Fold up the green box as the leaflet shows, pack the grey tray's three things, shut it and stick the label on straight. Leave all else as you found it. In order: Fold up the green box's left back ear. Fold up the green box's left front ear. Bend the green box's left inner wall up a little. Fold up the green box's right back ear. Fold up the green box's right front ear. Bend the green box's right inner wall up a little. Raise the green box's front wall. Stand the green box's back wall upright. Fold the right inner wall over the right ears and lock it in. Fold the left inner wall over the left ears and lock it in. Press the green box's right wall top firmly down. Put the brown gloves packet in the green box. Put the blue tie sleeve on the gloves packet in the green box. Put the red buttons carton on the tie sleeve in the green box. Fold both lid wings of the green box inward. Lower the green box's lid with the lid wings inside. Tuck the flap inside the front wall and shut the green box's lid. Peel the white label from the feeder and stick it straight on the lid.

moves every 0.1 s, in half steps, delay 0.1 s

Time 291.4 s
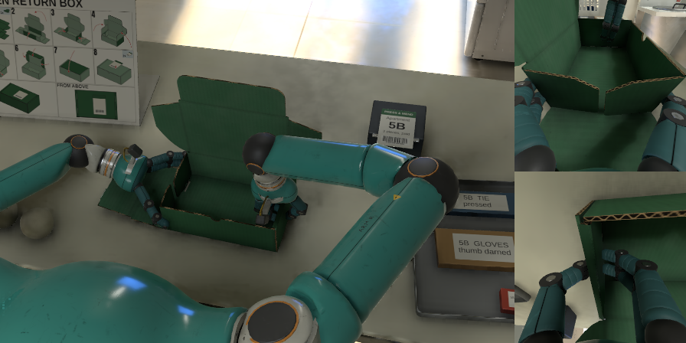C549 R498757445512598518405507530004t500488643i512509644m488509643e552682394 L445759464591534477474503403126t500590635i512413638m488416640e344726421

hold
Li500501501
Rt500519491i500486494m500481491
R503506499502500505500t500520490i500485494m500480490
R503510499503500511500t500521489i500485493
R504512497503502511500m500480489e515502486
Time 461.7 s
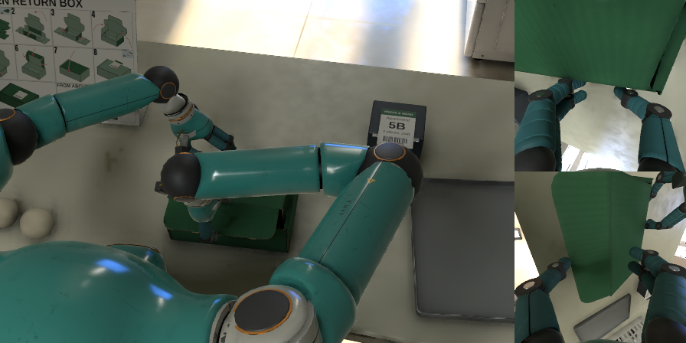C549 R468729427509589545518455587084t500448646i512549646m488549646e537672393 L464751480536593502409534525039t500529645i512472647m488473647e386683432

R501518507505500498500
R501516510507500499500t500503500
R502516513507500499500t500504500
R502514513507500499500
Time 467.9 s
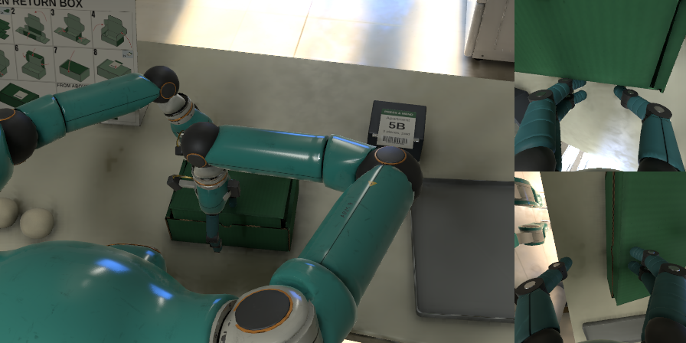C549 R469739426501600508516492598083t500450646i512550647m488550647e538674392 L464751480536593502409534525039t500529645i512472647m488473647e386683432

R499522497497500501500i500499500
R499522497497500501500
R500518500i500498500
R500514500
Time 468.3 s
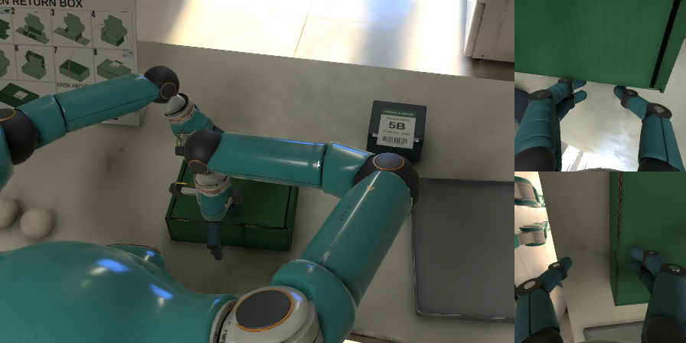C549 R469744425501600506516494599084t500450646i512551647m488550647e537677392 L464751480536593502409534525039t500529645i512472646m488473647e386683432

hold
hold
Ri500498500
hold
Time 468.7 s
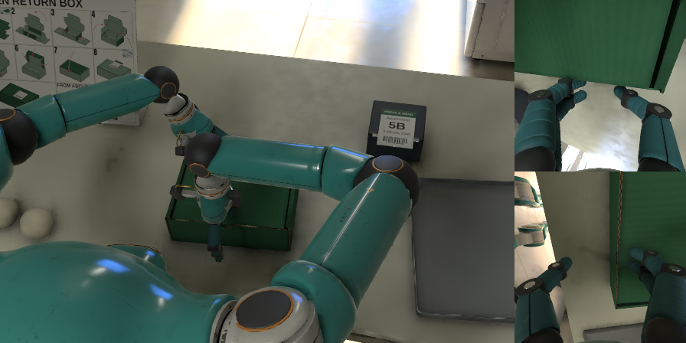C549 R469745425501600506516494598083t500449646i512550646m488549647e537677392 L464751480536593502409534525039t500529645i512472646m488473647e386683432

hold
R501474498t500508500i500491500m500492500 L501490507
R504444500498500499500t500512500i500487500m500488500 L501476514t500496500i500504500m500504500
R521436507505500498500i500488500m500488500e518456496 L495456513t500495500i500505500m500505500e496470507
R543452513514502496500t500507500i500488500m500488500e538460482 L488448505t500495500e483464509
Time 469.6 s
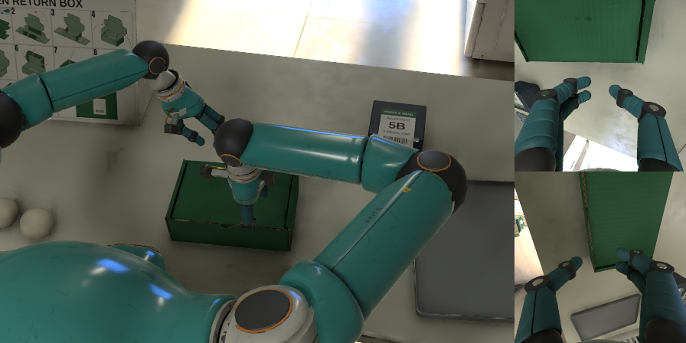C549 R488731431505596528517472594044t500467646i512529647m488529647e550667384 L460737482535594502410533530024t500521645i512480646m488480647e382675434

R615488532540502490500t500503499 L475474488510538503500t500495500i500505500m500505500
R613490532539502492500t500507498i500493499m500492499 L472478484511546504500t500495500i500505500m500505500
R610490532539502492500t500501500i500499500m500499500 L472482484510550506500t500495500i500505500m500505500
R606492532539502492500i500501500 L475484484510550506500t500495500i500505500m500505500
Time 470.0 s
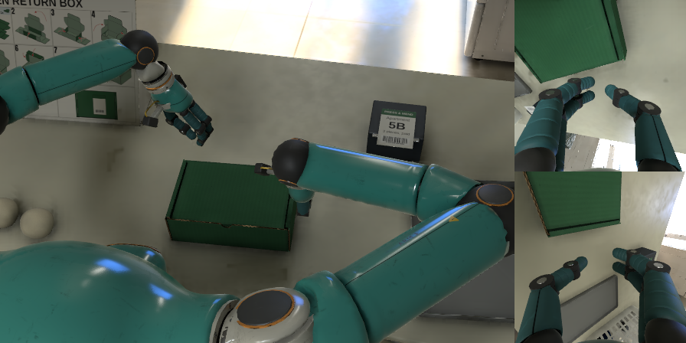C549 R514728440512583555516444581033t500474645i512524646m488524646e565665366 L455731479532595498423527558013t500515645i512485646m488485647e377671435

R594500532536502493500 L476486482511548504500t500495500i500505500m500505500
R581510536532502493500t500499500e516510459 L475488484511546504500t500495500i500505500m500505500
R571524545529502493500 L477488485511546504500t500495500i500505500m500505500
R564534550528502495500 L477488485511546504500t500495500i500505500m500505500
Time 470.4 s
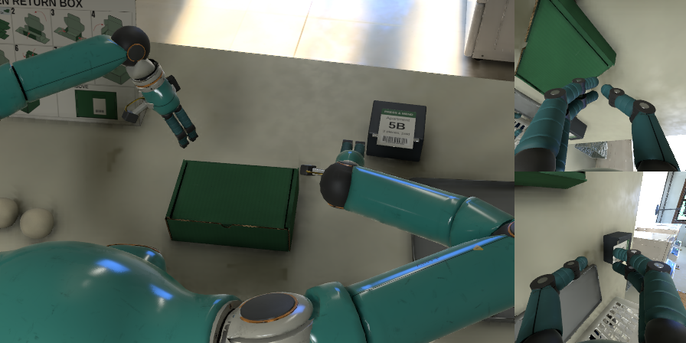C549 R534728448517565574513424563036t500473646i512526646m488526647e572666352 L449728475527596496449518584001t500509645i512490647m488491647e372669434

R555542549526502494500 L477488485510548506500t500497500i500505500m500504500
R549542548524502495500 L475488484510548506500t500493497i500506498m500506498e482482499
R544544548523500497500 L477486485511546504500t500483490i500513493m500514493
R545542551524500495500 L475486484511546504500t500475484i500520489m500520489
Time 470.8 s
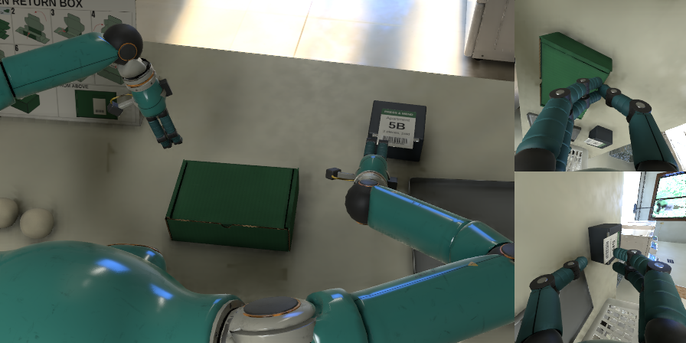C549 R547737460520549585511413548036t500473645i512526646m488526647e571676351 L444725471522597496482508598000t500504645i512495646m488495646e368667434

R543544550524502495500 L476488482510546506500t500479488i500516492m500517492
R541542546521502496500e473564512 L478490483509544505500t500487493i500510495m500511495
R524526527513500498500 L487494490505526503500t500495497i500504498m500505498
R507508508 L495498497502508501500t500501500i500499500m500499500
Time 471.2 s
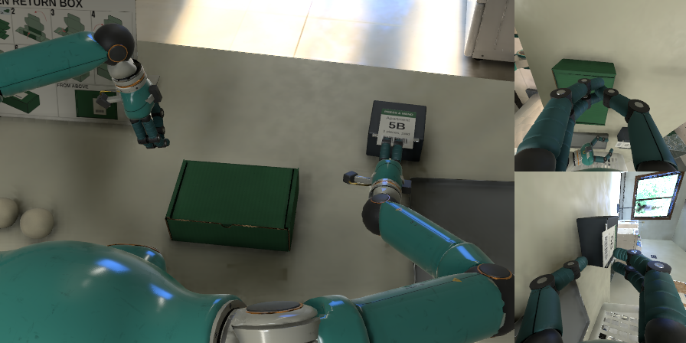C549 R556745469522535591508406534036t500473645i512526646m488526647e566690353 L439723468517598497515500599000t500501643i512497645m488498646e363664433

L500500500t500502500i500498500m500499500
Lt500501500i500499501m500499500
R500500504m500499500
R504504514t500504499i500498499m500497499
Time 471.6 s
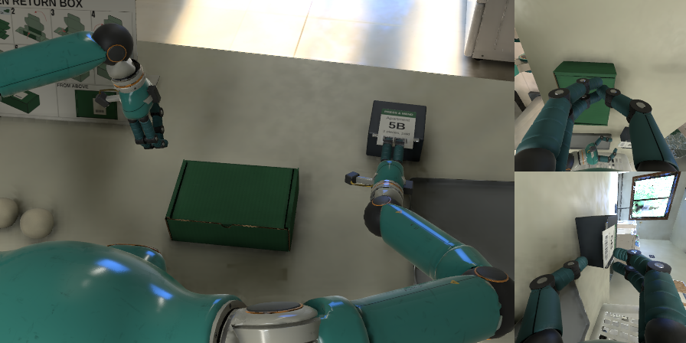C549 R556746470522534591508406533036t500473645i512526646m488526647e565692353 L438722467517598497516500599000t500504644i512495646m488496646e363664433

R509506525500502500500t500502500i500498500m500499500 L500500500
R512508532t500504499i500497499m500497499
R512508532t500502501i500498501m500497501
R510506526t500504500i500496500m500496500
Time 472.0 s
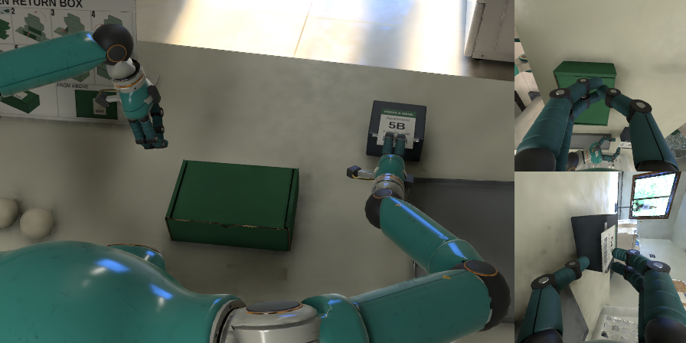C549 R558747476523534591508406533031t500476645i512524646m488524646e563694356 L438722467517598497516500599000t500504644i512495646m488496646e363664433

R508502523t500504501i500497501m500496501
R506500522i500496500m500497500
R505500519t500503499i500498499m500497499
R504502514t500503500i500497500m500496500
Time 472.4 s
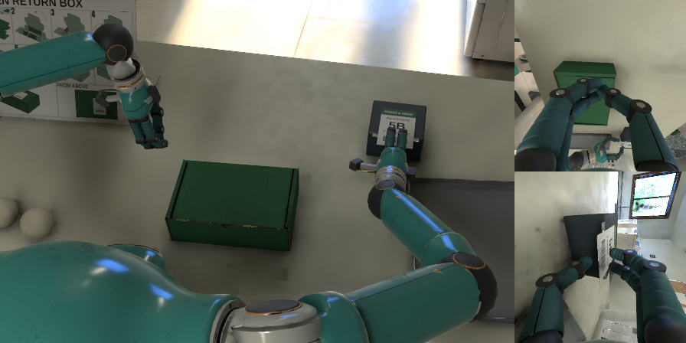C549 R560748481523534591508406533023t500480646i512520646m488520647e560695360 L438722467517598497516500599000t500504644i512495646m488496646e363664433

R501502510t500505500i500496500m500495500
R502500505
Rt500505500i500496500m500495500
Rt500505500i500496500m500495500 Li500501500
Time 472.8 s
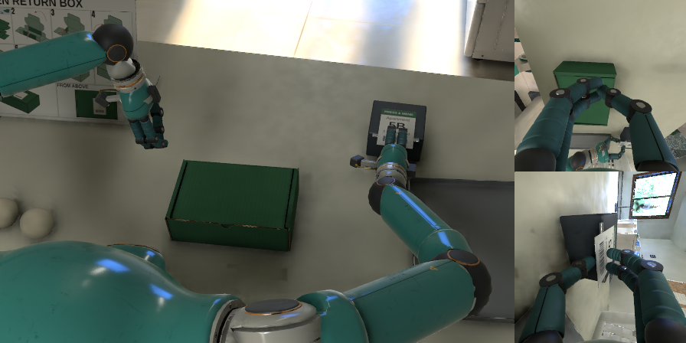C549 R561748482523534591509406533014t500484646i512517646m488515647e559696362 L438722467517598497516500599000t500504644i512495646m488496646e363664433

R500500500t500505500i500496500m500495500
Rt500505500i500496500m500495500
Rt500505500i500496500m500495500 Li500501499
Rt500505500i500496500m500494500 Lm500501500
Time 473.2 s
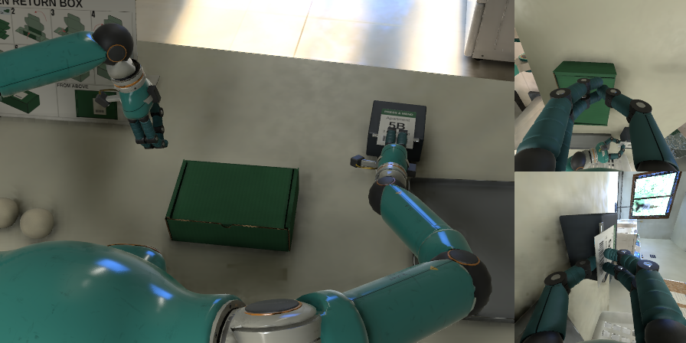C549 R561748483523534591509406533004t500490645i512512646m488510647e559696362 L438722467517598497516500599000t500504644i512496646m488496646e363664433

Rt500504500i500496500m500500499
Rt500500499i500496500m500500499
Rt500500499i500495500
Rt500504498i500498499m500494498
Rt500509497i500496498m500492498 Lt500499500
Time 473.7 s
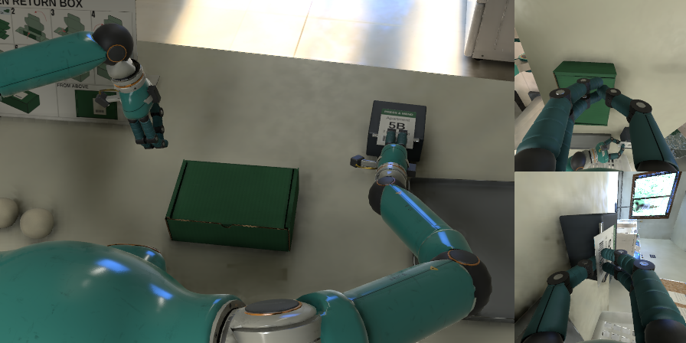C549 R561748482523534591509406533000t500492645i512509647m488510647e559695362 L438722467517598497516500599000t500504644i512496646m488496646e363664433

Rt500513494i500493496m500490496
Rt500512495
R500500500i500492496m500489496
R501494503495500502500
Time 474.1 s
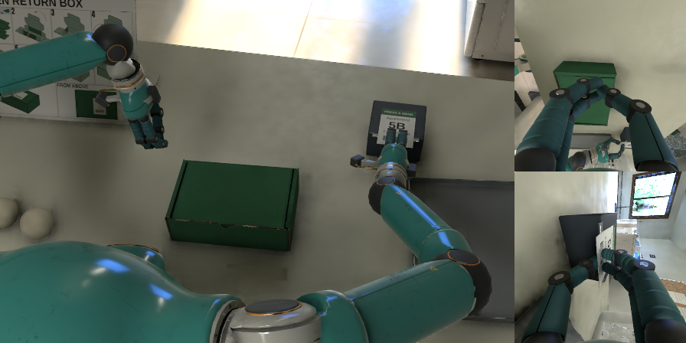C549 R561748482523534591508406533000t500494645i512509646m488509647e559695362 L438722467517598497516500599000t500504644i512496646m488496646e363664433

R501486503490500501500t500509496
R502480505489500503500
R503480506489500503500
R504472509489500503500
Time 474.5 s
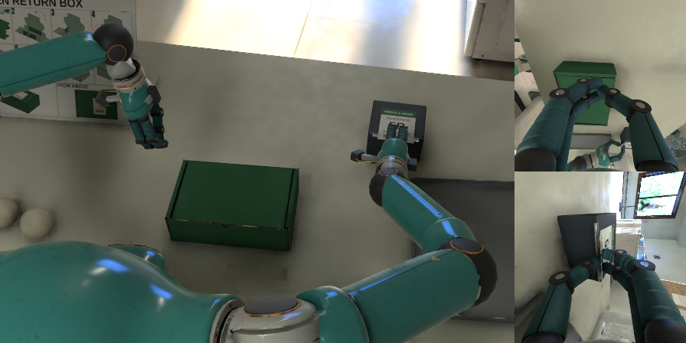C549 R561746483522540589510408538000t500495645i512508646m488508647e560690364 L438722467517598497516500599000t500504644i512496646m488496646e363664433

R505466512490500501500
R506460515492502502500t500513494i500496499e502444522
R505460512492502502500
R506460510493500501500m500495497
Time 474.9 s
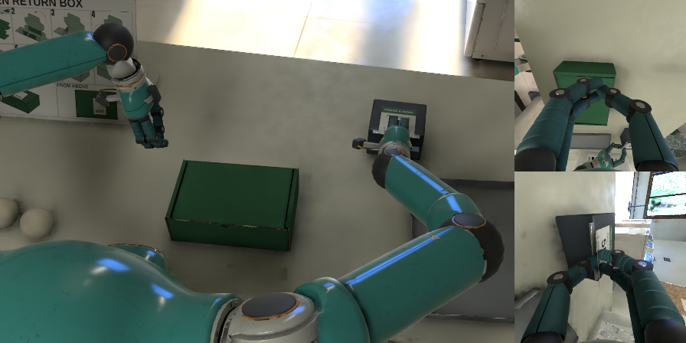C549 R561742485521547585512412546000t500489647i512504644m488503646e561680368 L438722468517598497516500599000t500504644i512496646m488496646e363664433

R504470505492500502500i500496499m500493497
R501480507492500502500i500494498
R503472511495500502500i500494497
R504470509
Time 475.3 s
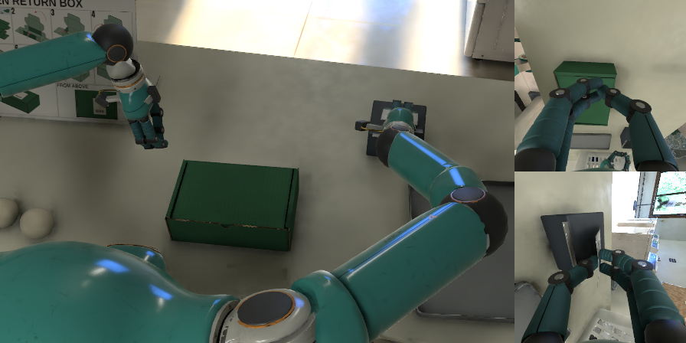C549 R562733487521552583513415550000t500492646i512505645m488504646e561671371 L438722467517598497516500599000t500504644i512496646m488496646e363664433

R502470508
R502482505
hold
R500500500
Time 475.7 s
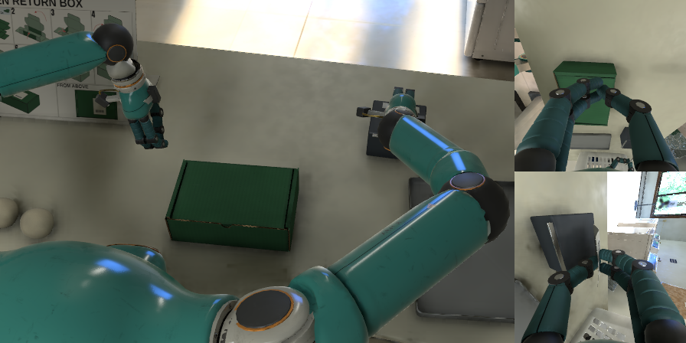C549 R562728489521553582513415551000t500492646i512505645m488504646e561667373 L438722467517598497516500599000t500504644i512496646m488496646e363664433

hold
hold
Rt500512495i500493497m500491496
R490496490
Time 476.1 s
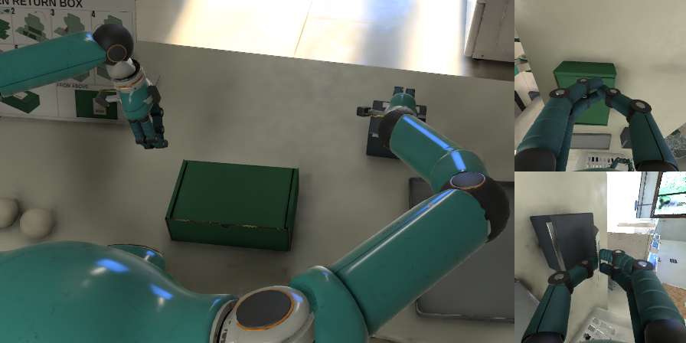C549 R562728489521553582513415551000t500492646i512505645m488504646e561666373 L438722467517598497516500599000t500504644i512496646m488496646e363664433

R467490472503500499500
R454484460
R449482455503500499500e517488473
R447484456503498499500e514488478
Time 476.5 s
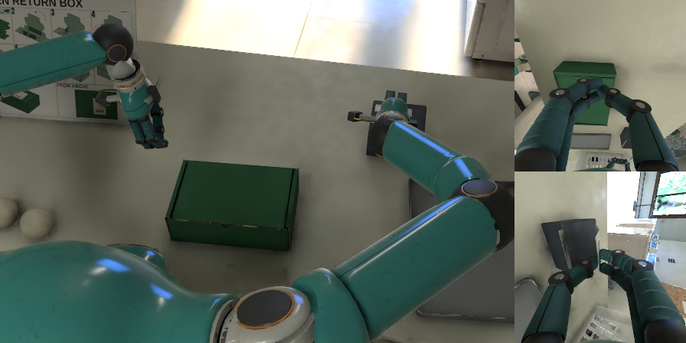C549 R556726484521552583513415550000t500492647i512505645m488504646e564666368 L438722467517598497516500599000t500504644i512496646m488496646e363664433

R441488458503498499500e513496482
R436496459503498499500e507504488
R429494463e502506497
R425498462502498501500e497508505
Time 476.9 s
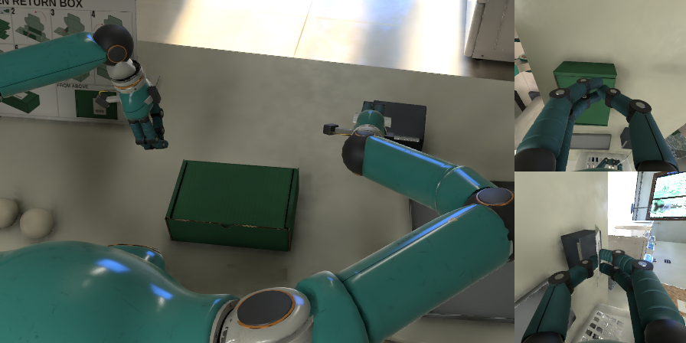C549 R543723474520550584512413548000t500492647i512505645m488504646e566665364 L438723467517598497516500599000t500504644i512496646m488496646e363664433

R419508461500498500500
R418502463501498498500
R416502462502496501500
R416504462e483518522
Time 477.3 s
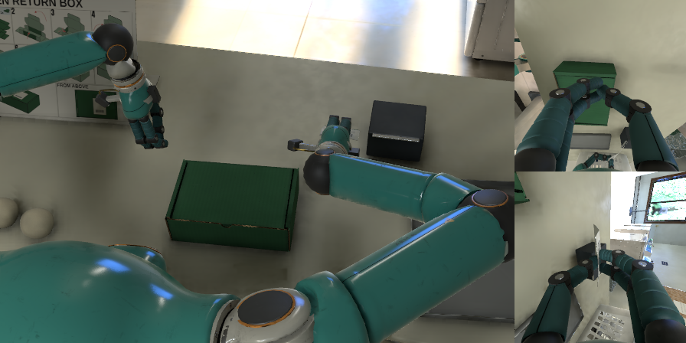C549 R526723465519549585511413548000t500492647i512505645m488504646e565668366 L438722468517598497516500599000t500504644i512496646m488496646e363664433

R416504462501498498500t500511495e476520530
R416502462501498498500e472524533
R417506460500498500500e470528533
R418504463502496501500e463530537
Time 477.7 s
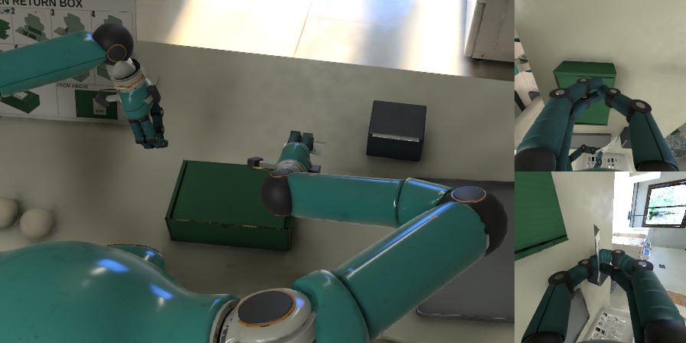C549 R507724456517548586510412547000t500492647i512505645m488504646e560673372 L438722467517598497516500599000t500504644i512496646m488496646e363664433

R418504463e458532538
R420504462501498498500e453534538
R427504466501498498500e450532536
R437510474e453530531
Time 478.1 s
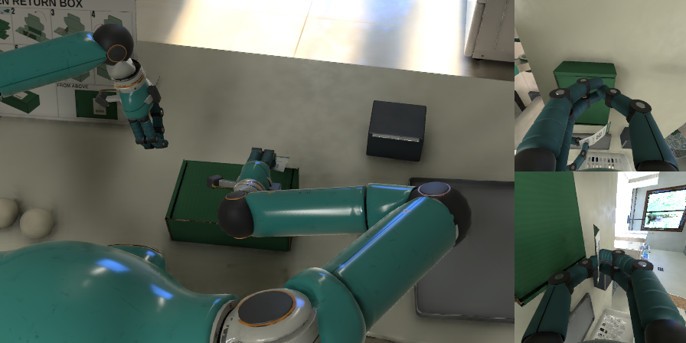C549 R489724448516547587509412547000t500492647i512505645m488504646e551680380 L438722468517598497516500599000t500504644i512496646m488496646e363664433

R445516480e456530526
R453520485e459528520
R460522489
R472516493t500510495i500492496m500490495
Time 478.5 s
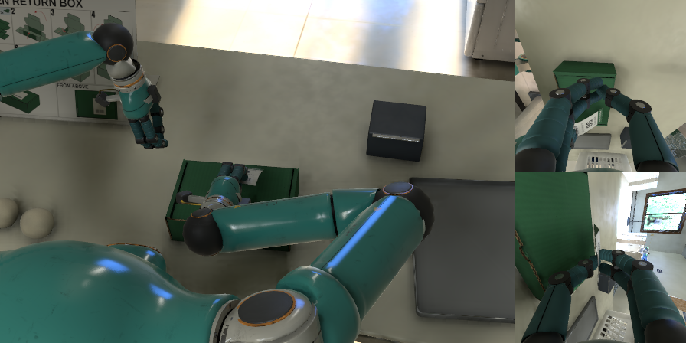C549 R476728442515547587508412547000t500492647i512505645m488504646e541686386 L438722468517598497516500599000t500504644i512496646m488496646e363664433

hold
R498502499500498500500
hold
hold
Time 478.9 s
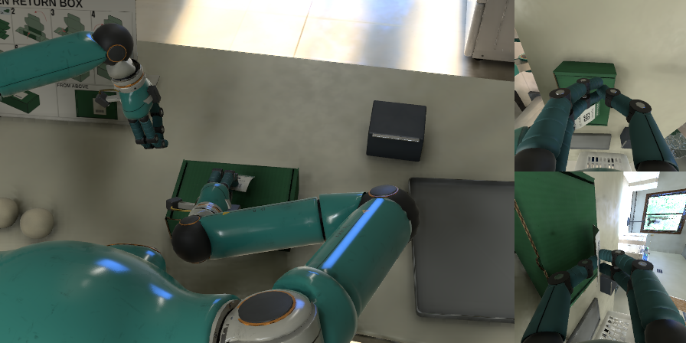C549 R472730442515547587508412546000t500492647i512505644m488504645e538689387 L438722467517598497516500599000t500504644i512496646m488496646e363664433

R502502508
R504506518
R504508518500498500500
R500510512
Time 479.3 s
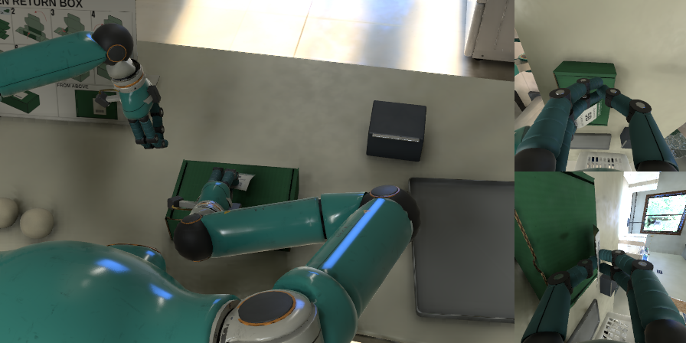C549 R473730443515547587508412547000t500492647i512505644m488504645e538689387 L438722467517598497516500599000t500504644i512496646m488496646e363664433

R500512504
R498514499
R500516496497500501500
R499516493496500500500e500502500
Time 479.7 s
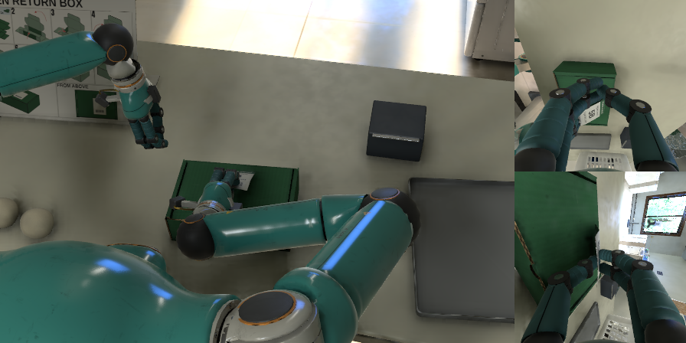C549 R473733445514547587508412547000t500492647i512505644m488504645e538690387 L438722467517598497516500599000t500504644i512496646m488496646e363664433

R499516493495500502500e497500501
R498516492495500502500
R499516493493500501500
R498516495490500501500
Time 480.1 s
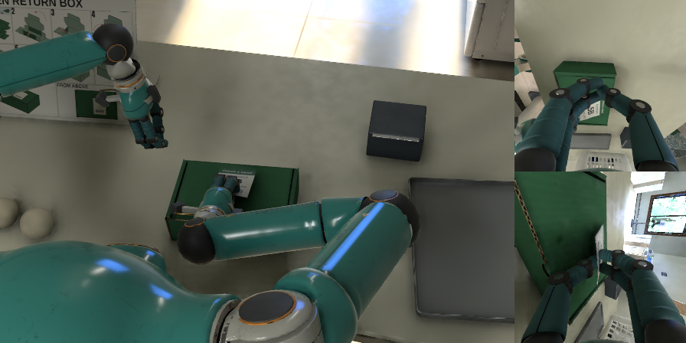C549 R473737443514551585508414550000t500492647i512505644m488504645e538691386 L438722468517598497516500599000t500504644i512496646m488496646e363664433

R497514496490500501500
R499512497490500501500 Li500501500
hold
R501502498
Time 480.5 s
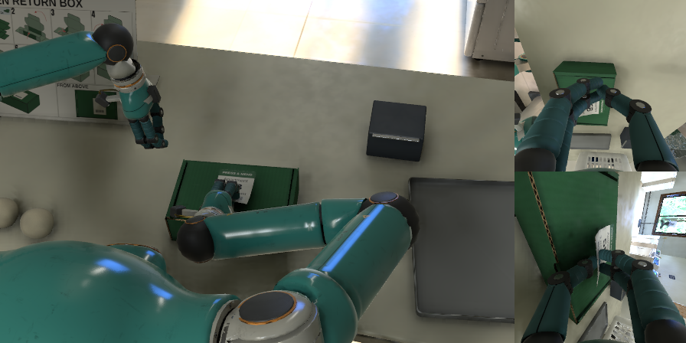C549 R472740442513557581509418556000t500492647i512505644m488504645e538691386 L438722467517598497516500599000t500504644i512496646m488496646e363664433

hold
R500500500
hold
hold
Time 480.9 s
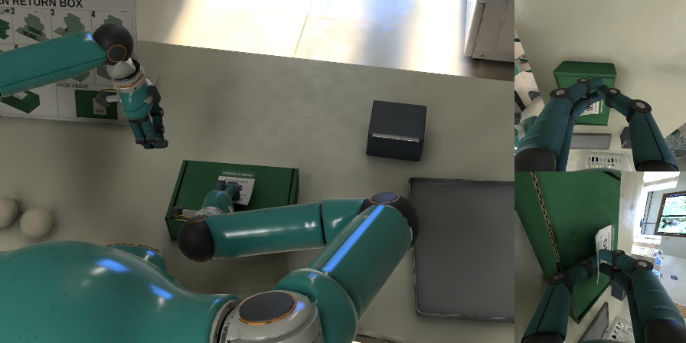C549 R472740442513557581509418557000t500492647i512505644m488504645e538691386 L438722467517598497516500599000t500504644i512496646m488496646e363664433

hold
R499498502
hold
Rt500511496i500491496
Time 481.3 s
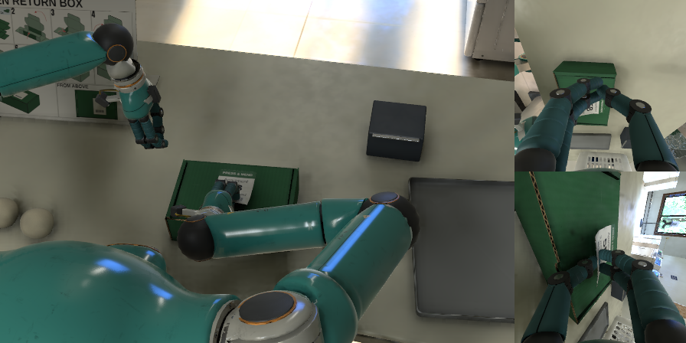C549 R472740442513557581509418557000t500492647i512505644m488504645e538691386 L438722467517598497516500599000t500504644i512496646m488496646e363664433

hold
hold
L537512496501500503500
L574522491502500508500
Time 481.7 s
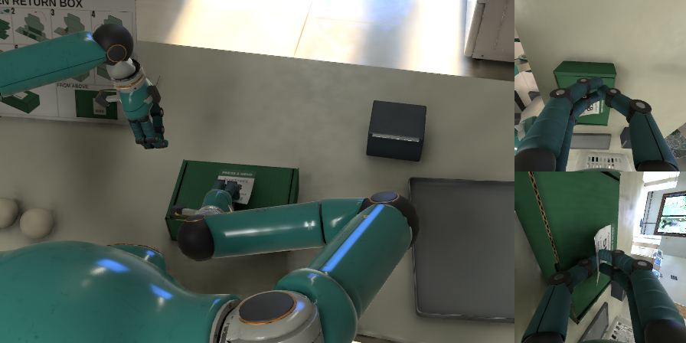C549 R472740442513557581509418557000t500491647i512504644m488504645e538691386 L439723468517599497516500599000t500504644i512496646m488496646e363664433

L588526490501502510500
L587524492501502510500
L584528490501500510500e599504499
L584526490504500509500
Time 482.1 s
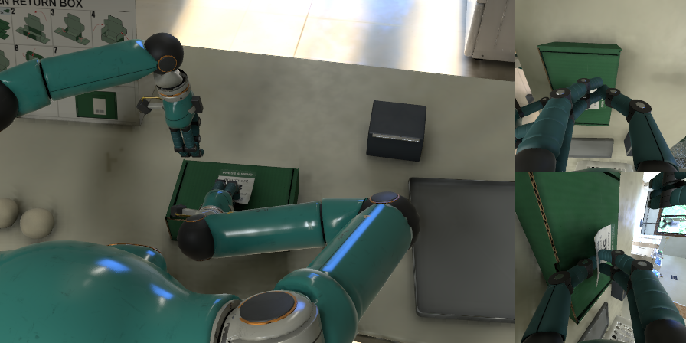C549 R472740442513557581509418557000t500491647i512504644m488504645e538691386 L458729465509600497517501599000t500504644i512496646m488496646e382667435

L578528491504500509500
L567532492502500508500
L548540492503500506500
L530544496503500506500
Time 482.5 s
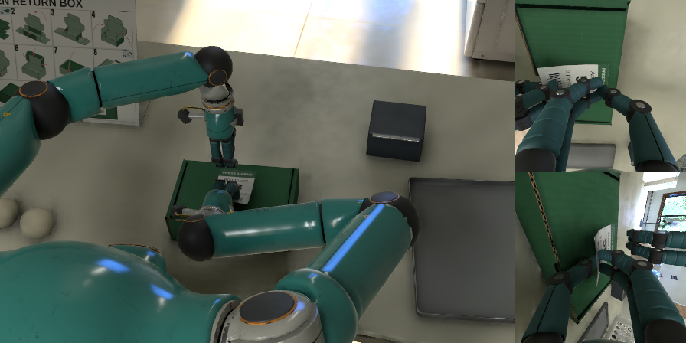C549 R472740442513557581509418557000t500491647i512504644m488504645e538691386 L475737463502600499517500599000t500504644i512496646m488496646e407670431

L513536498
L505524498
L500518500
L500516500
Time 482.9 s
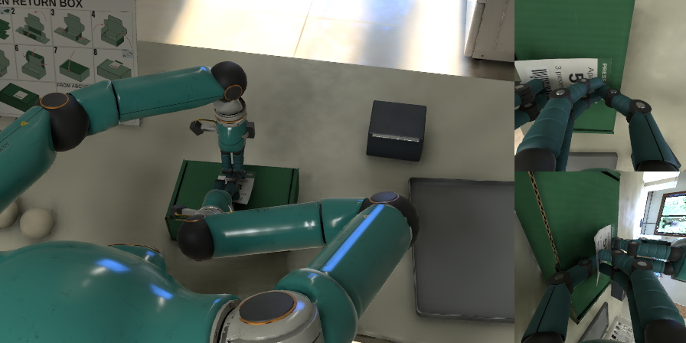C549 R472740442513557581509418557000t500491647i512504644m488504645e538691386 L477743463500600500517500599000t500504644i512496646m488496646e411673429

L500510500
hold
Lt500489494i500509496m500508496
Lt500479487i500517491m500517491
